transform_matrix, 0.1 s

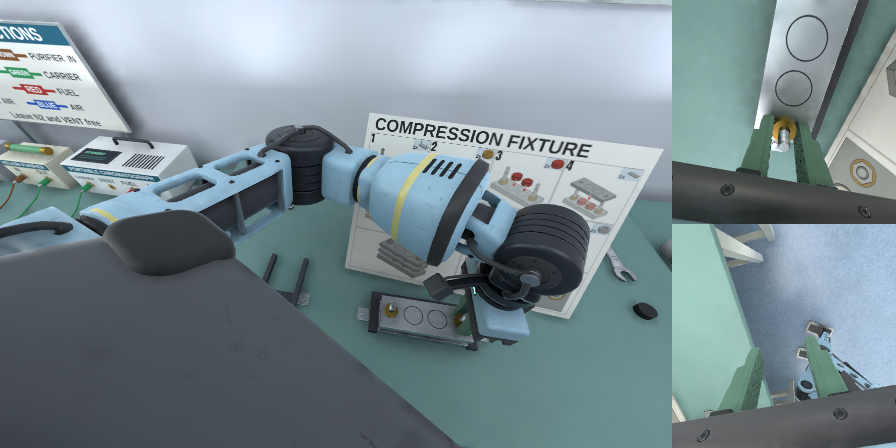R 340 -371 171, 1 -1 -100, -87 -49 -1, 41. L 428 -22 49, 1 0 -100, 87 48 1, 21. Base. Head 39 50. Camera 180 48 472, 50 40 -76, 62 -78 0
right matrix: 0.486 -0.874 0.013 0.340 -0.874 -0.486 -0.008 -0.371 0.014 -0.008 -1.000 0.171; gripper: 0.041
left matrix: -0.485 0.875 0.009 0.428 0.875 0.485 -0.002 -0.022 -0.006 0.007 -1.000 0.049; gripper: 0.021
base: 0.000 0.000 0.000
head: 0.674 0.869

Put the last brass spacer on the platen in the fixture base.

left matrix: -0.485 0.875 0.010 0.428 0.875 0.485 -0.002 -0.022 -0.007 0.007 -1.000 0.049; gripper: 0.043
